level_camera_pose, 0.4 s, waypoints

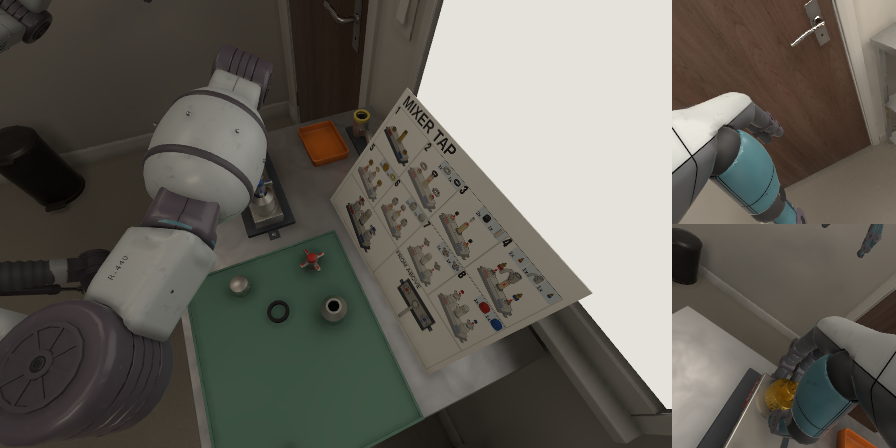R -214 541 564, 1 100 -1, -44 1 90, 38, tips 21 28 153, 34 87 155, 9 87 155. L -436 412 995, 0 100 0, -91 0 -41, 119, tips 22 14 152, 30 -130 154, 6 -130 154. Base. Camera 618, 2 85 52, 100 -2 0
R446635391501600499456501590038t500500500i500500500m500500500 L391603499500600500409500459119t500500500i500500500m500500500 B500500500

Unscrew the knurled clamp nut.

R446635391500600500516500599042t501499500i500502500m500502500
